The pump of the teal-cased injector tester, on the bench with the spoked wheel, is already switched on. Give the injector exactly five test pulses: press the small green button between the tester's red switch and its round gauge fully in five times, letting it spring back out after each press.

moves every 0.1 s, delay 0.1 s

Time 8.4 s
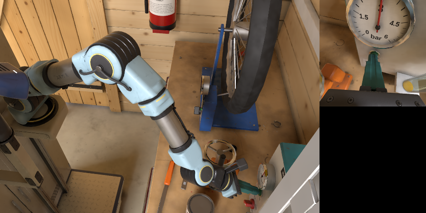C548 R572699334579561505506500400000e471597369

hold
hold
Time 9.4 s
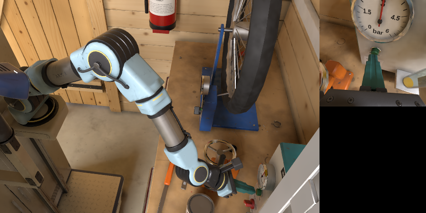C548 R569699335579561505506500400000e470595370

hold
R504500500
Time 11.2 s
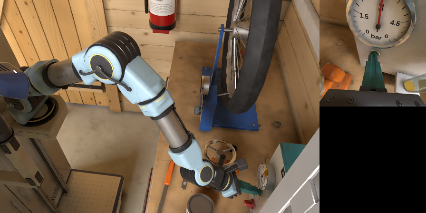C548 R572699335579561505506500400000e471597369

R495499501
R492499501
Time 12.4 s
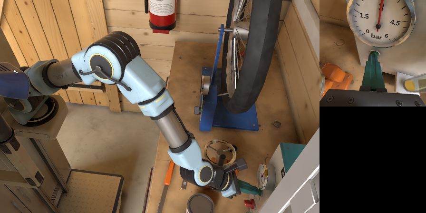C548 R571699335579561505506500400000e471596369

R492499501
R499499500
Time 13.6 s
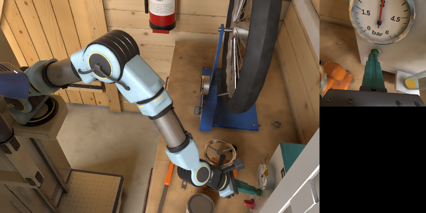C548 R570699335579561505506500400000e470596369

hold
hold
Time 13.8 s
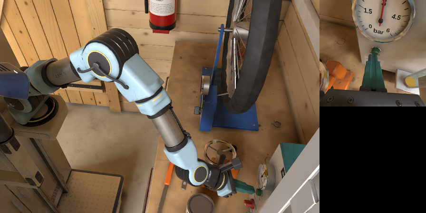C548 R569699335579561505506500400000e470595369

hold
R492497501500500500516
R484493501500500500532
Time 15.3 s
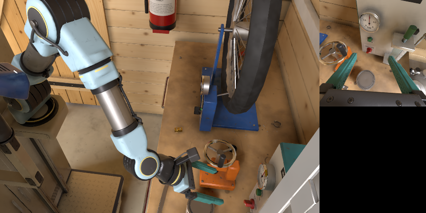C548 R537675327579561505506500400080e446571370

hold
hold
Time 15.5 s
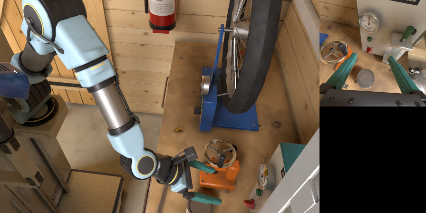C548 R535674327579561505506500400080e444570370

hold
hold
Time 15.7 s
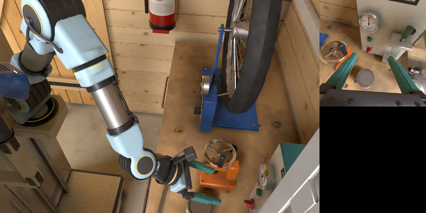C548 R535674327579561505506500400080e444570370

hold
hold
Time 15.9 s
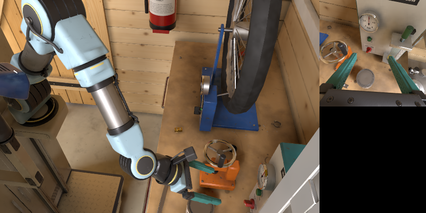C548 R535674327579561505506500400080e444570370

hold
hold
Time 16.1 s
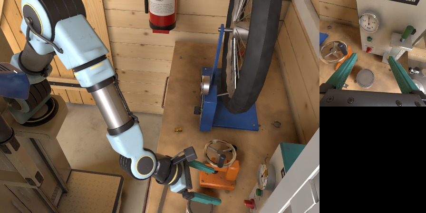C548 R535674327579561505506500400080e444570370

hold
hold
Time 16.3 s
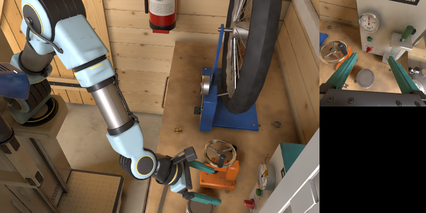C548 R535674327579561505506500400080e444570370

done
